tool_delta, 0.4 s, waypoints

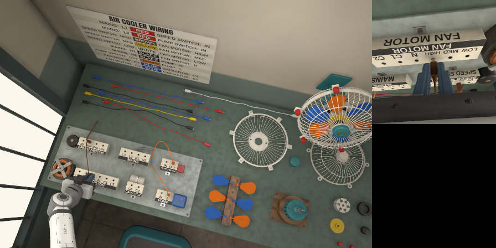R -393 1192 108, 13 85 51, -97 -1 25, 11. Base. Camera 1255, 0 96 27, 100 0 0

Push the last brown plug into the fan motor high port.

R509499516500500500489 B500500500
